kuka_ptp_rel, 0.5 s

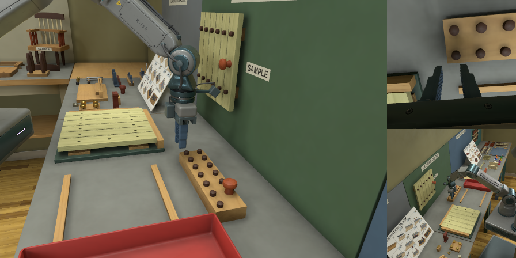R joints -24 49 -31 88 31 52 -31, 634 46 880, -1 2 -100, 22 -98 -3, 26. Torso joints 525. Base. Camera 581 -661 1212, 11 92 -38, 99 -10 5

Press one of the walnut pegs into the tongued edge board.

PTP_REL {A1 0.41, A2 1.72, A3 -0.49, A4 -3.38, A5 -0.96, A6 1.24, A7 1.19}
